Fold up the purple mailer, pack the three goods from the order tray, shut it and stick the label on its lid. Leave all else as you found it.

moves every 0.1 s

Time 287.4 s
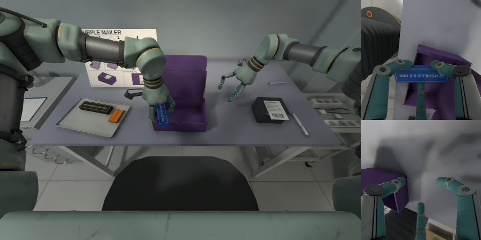C553 R557610375458591500579537450074t500455647i539523646m461522647e607543310 L479606339500600500433500574050t500532646i527486645m468482647e415528319 E500553

L546500521500513499500i492499498
L544500524501510499500
L543500524501510500500
L543502523501510500500
L541506522500509500500
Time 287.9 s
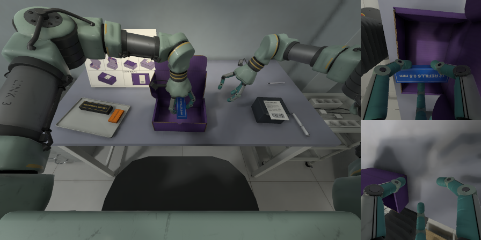C553 R557610375458591500579537450074t500455647i539523646m461522647e607543310 L499607350500600500447500585050t500532646i527486645m468482647e436530324 E500553

L530519516500506499500i493503498m514507496
L516534509
L504545503501501499500
L500547500
L499540499
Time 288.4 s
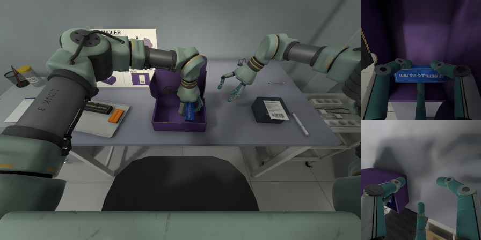C553 R556610375458591500579537450074t500455647i539523646m461522647e606543310 L507621354500600499452501588050t500532646i527487645m469481647e446541326 E500553

L499530498i492500498m512509496
L499516498
L499506499
hold
hold
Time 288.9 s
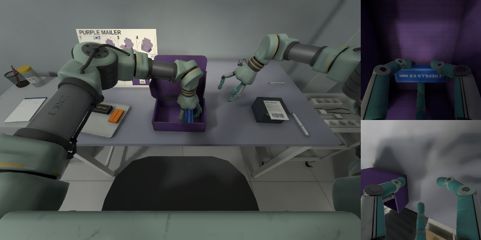C553 R556610375458591500579537450074t500455647i539523646m461522647e607543310 L507629354500600500452500588050t500532646i527487645m468482647e446547326 E500553

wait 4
L498499498
hold
Li492499498m512509496
hold
hold
Lt500497499i496500499m507504498
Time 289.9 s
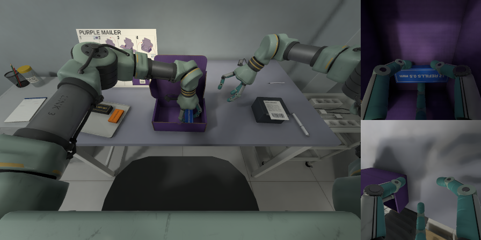C553 R556610375458591500579537450074t500455647i539523646m461522647e607543310 L507629354500600500452500588050t500532646i526486645m468482647e446547326 E500553

Lt500501500i500501500m501500500
Lt500502500i502500500m499499500
Lt500503500i503499500m498499500
Lt500504500i504497500m498498500
Lt500509500i508494501m494496500
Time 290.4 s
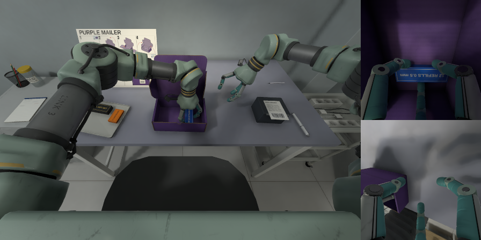C553 R556610375458591500579537450074t500455647i539523646m461522647e606543310 L507629354500600500452500588057t500536646i530485645m465480647e446547326 E500553

Lt500509500i508493501
Li507494501m497498499
Li504496501
Lt500502501m501500500
L499489499
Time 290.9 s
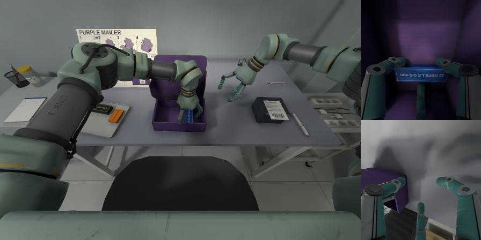C553 R556610375458591500579537450074t500455647i539523646m461522647e606543310 L507629354500600500452500588072t500544646i538478646m461478646e446547326 E500553

L499472499
L497454497i501500500
L494443493
L483447486500498500500
L467461478500496500500
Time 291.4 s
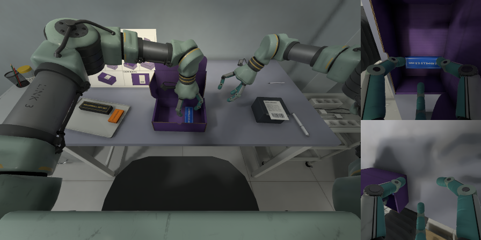C553 R556610375458591500579537450074t500455647i539523646m461522647e606543310 L504611351500600500451500587073t500545647i538478646m461477647e442535325 E500553

L452478472500495500500
L443489469499494500500
L440494470499493500500e444491486
L439495473499491501500
L438496480500488501500
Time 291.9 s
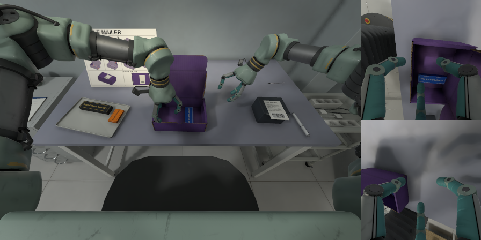C553 R557610375458591500579537450074t500455647i539523646m461522647e607543310 L480606339500600500442500582073t500545647i539478646m461478647e418528319 E500553

L435496489500484500500
L433498499500480500500
L432498506499477500500
L433500512499476500500
L434501516500476500500
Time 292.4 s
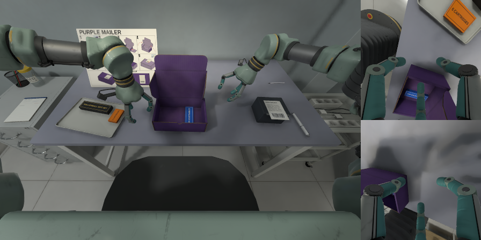C553 R557610375458591500579537450074t500455647i539523646m461522647e607543310 L452606341501600500420501560073t500545647i539478646m461478647e394529308 E500553

L435504519500476501500
L436506522500476501500e474507480
L437507525500476501500
L438507526500477500500
L449506522500481500500
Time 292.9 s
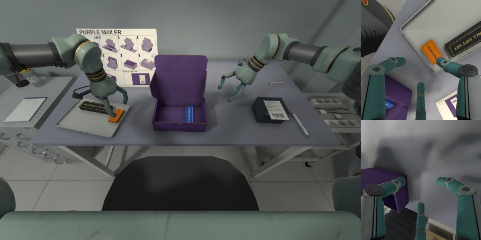C553 R557610375458591500579537450074t500455647i539523646m461522647e607543310 L424609351501600500404501528073t500545647i539478646m461478647e382532298 E500553

L469504512
L488501504501495501500
L499498499501499501500
L501498499
hold
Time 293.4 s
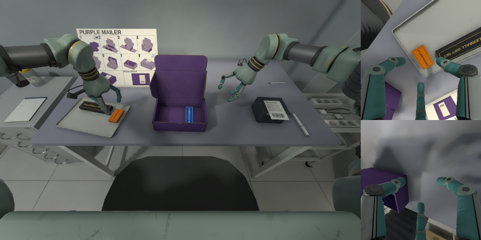C553 R557610375458591500579537450074t500455647i539523646m461522647e607543310 L419610353500600500402500521073t500545647i539478646m461478647e380534296 E500553

L501505500t500497500i497501500m503502500
L501515502t500492498i491505498m509506498
L502525503500499500500t500497499i496502499m504502499
L502531504500498500500t500501500i501499500m499500500
L501529503t500503501
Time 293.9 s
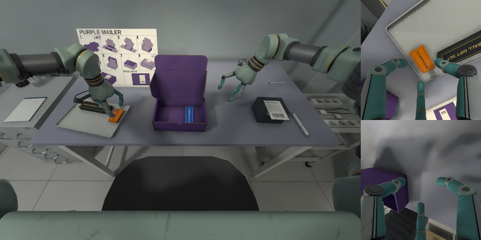C553 R557610375458591500579536450074t500455647i539523646m461522647e607543310 L420618354500600500402500520065t500541646i535480646m465480646e381538298 E500553

L501524501i503498501
L500519500m499499500
L500516499
L498513498
L495507497
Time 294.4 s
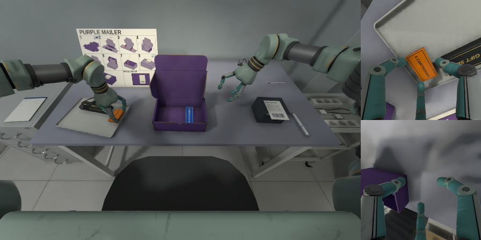C553 R557610375458591500579537450074t500455647i539523646m461522647e607543310 L419627355500600500402500520069t500542647i537479646m464479646e382543300 E500553

L492502495
L490500494
L491503495
L495507497
L499509498
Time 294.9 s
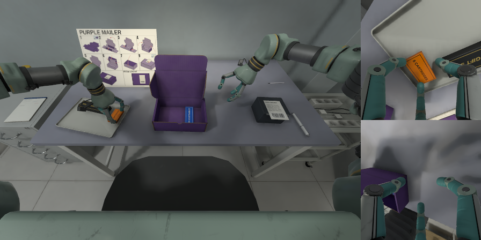C553 R557610375458591500579537450074t500455647i539523646m461522647e607543310 L417627354501600501402501520069t500542647i537478646m463478646e379544298 E500553

L500509498m500501501
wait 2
Lm499499503
Li498499501
hold
L498506497m498499503
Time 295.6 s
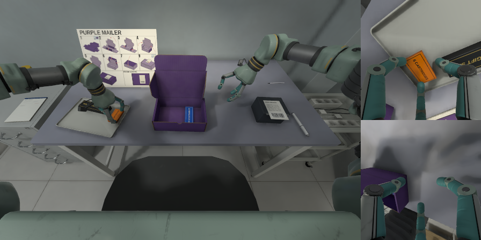C553 R557610375458591500579537450074t500455647i539523646m461522647e606543311 L417627355502600502402501520068t500542647i538480647m465480646e379544299 E500553

L498504497
L498503497m497498503
L498502497i497499500
L497502497
L496502497
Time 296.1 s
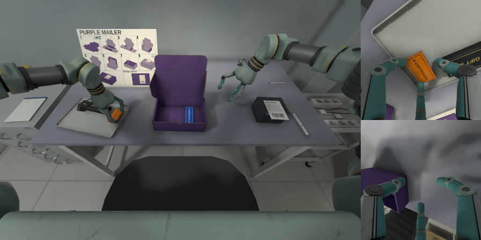C553 R557610375458591500579537450074t500455647i539523646m461522647e607543310 L417627354501600501402501520068t500542647i536478647m464479648e379544298 E500553

L495502497m497499501
L494503497
L493503497
L493502497i500501500m499502500
L494500498i501501500
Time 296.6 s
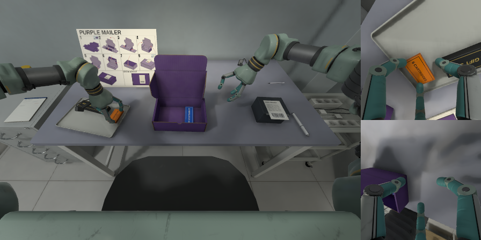C553 R557610375458591500579537450074t500455647i539523646m461522647e607543310 L415627354501600501402501520071t500542647i535478647m461475648e378544297 E500553

L496498498m500505500
L500495499i501500500m501505499
L504493500m502505499
L508492501m502502499
L509494500m502500500
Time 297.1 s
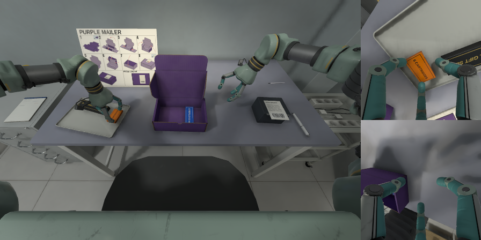C553 R557610375458591500579536450074t500455647i539523646m461522647e607543310 L416625354500600500402500520068t500542647i536479647m462480647e379543297 E500553

L507496500m501499500
Lm501499500
hold
Lm500499500
hold
hold
hold
L501499499
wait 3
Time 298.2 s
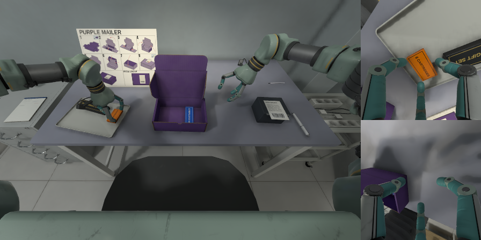C553 R557610375458591500579536450074t500455647i539523646m461522647e607543310 L417625354500600500402500520068t500542647i536479647m463479647e380542298 E500553

L505500500t500502500i502499500m498499500e507498507
L509502501500501500500
L509503502
L505504501
L501507500
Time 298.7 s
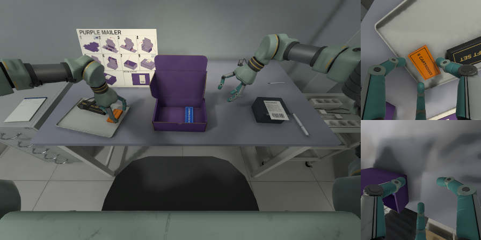C553 R557610375458591500579537450074t500455647i539523646m461522647e607543310 L420626355500600500402500520072t500544647i538478647m462478647e382542300 E500553

L500509499
L500511498
L500510498
L500506499
L500503499
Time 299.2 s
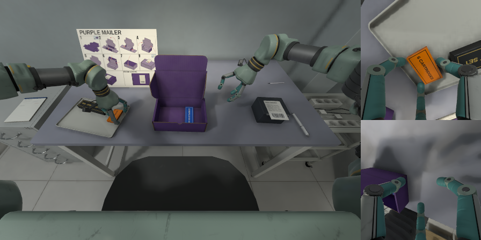C553 R557610375458591500579537450074t500455647i539523646m461522647e607543310 L420630355500600500402500520072t500544647i538478647m462478647e382544301 E500553

hold
hold
L500500499t500496500i496502500m503502500
L499499499t500488500i490506500m510506500
L499498499t500488500
L499496498i489506500m510506500
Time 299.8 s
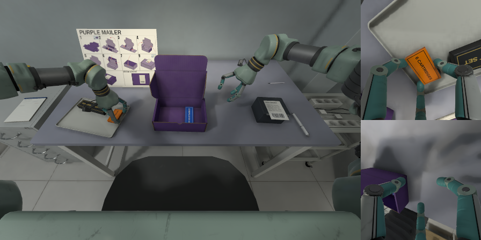C553 R557610375458591500579536450074t500455647i539523646m461522647e607543310 L419630355500600500402501520061t500538648i533480647m467480647e382544301 E500553

L500485498t500497499i498502499m502502499
L500470498t500493498i495505498m504504498
L501453499t500489496i493508496m506506497
L503445498i492509497m507507498
L516447492500499500500t500489497i493509497m506507498
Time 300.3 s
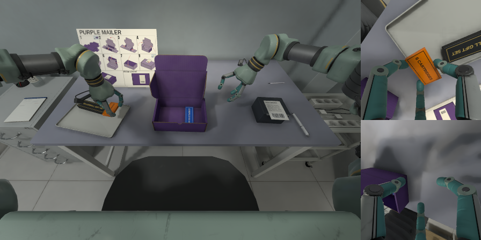C553 R557610375458591500579537450074t500455647i539523646m461522647e607543310 L420615354500600500402500520056t500538647i530481646m470481646e381538299 E500553

L532457484500498500500i494509498
L548473476500496500500m505507498
L556486472500495500500
L560495472500495500500e523494519
L562498473500495500500
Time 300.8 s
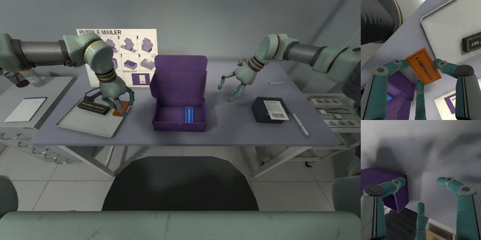C553 R557610375458591500579536450074t500455647i539523646m461522647e607543310 L441606345500600500401500514056t500538647i530481646m471481646e385531301 E500553

L563499477500495500500i495509497m504508498
L563499480500495500500
L563500485499495500500
L562500490500496499500
L559501499500496499500i496509498m503508498
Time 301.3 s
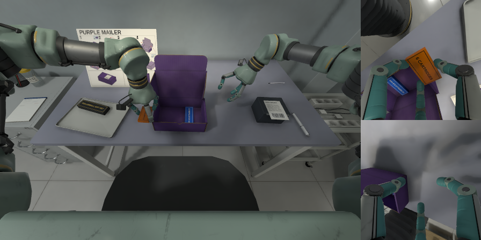C553 R557610375458591500579537450074t500455647i539523646m461522647e607543310 L468606338500600500400500507056t500538647i530481645m470482646e402530313 E500553

L554501510500496499500
L547501522
L540501530500498500500
L534503535500498500500
L530507534
